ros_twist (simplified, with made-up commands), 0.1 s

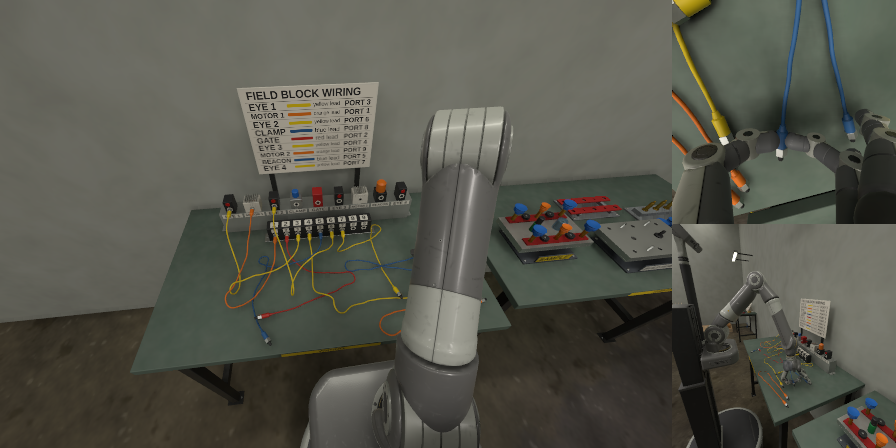R 466 -268 20, 10 -9 -99, 95 -28 12, 5, tips 0 -17 157, 30 100 173, 0 11 160, -30 101 174. Base. Head -8 47. Camera 19 145 815, 67 -9 -73, -14 -99 0

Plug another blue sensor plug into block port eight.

twist: {linear: {x: 0.003, y: 0.138, z: 0.159}, angular: {x: -0.01, y: -0.12, z: 0.44}}
gripper: {position: 0.000}
thumb: {thumb_x: 0.000, thumb_y: 0.000, thumb_z: 0.000}
index: {index_x: 0.000, index_y: 0.000, index_z: 0.000}
middle: {middle_x: 0.000, middle_y: 0.000, middle_z: 0.000}
ring: {ring_x: 0.000, ring_y: 0.000, ring_z: 0.000}
cmd_vel: {linear: {x: 0.000, y: 0.000}, angular: {z: 0.00}}
head: {pan: 0.00, tilt: 0.00}
